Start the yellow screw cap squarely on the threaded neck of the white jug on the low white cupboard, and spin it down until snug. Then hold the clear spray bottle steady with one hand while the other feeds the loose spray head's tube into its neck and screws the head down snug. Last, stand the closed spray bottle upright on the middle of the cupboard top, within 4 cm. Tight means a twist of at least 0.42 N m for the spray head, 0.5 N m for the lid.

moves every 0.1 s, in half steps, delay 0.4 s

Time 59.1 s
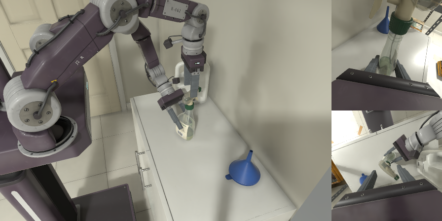C540 R521618421500600500479500598070e469535386 L519665424547564439421500439050e462563459

R497530499
R497516499500500500460
R500504500500500500460
R500500500499500498460
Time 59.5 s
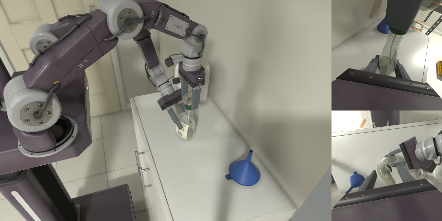C540 R520633421499600500460499592070e472540388 L519665424547564439421500439050e462563459

R499498498499500498460
R497500499500500500490
R497500499500500500490
R497500497500500500490
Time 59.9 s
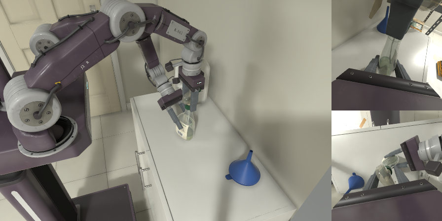C540 R521636421499600500460500592037e473542388 L519665424547564439421500439050e462563459

hold
hold
hold
hold
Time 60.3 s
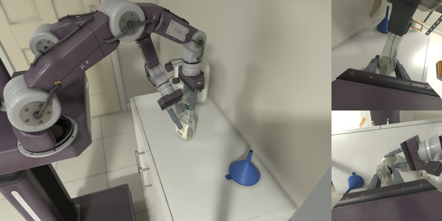C540 R521637422500600501460499592034e473542388 L519665424547564439421500439050e462563459

hold
R499500498498512501500
R499500498498528501500
R497500499498552501500
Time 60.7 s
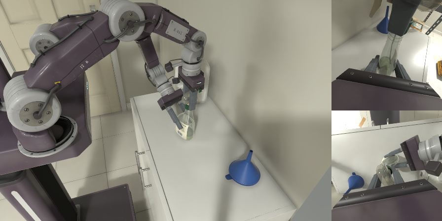C540 R521637421500600501460499592033e473541388 L519665424547564439421500439050e462563459

R497500497498572501500
R497500497498590501500
R497500497498604501500
R497500499498610501500
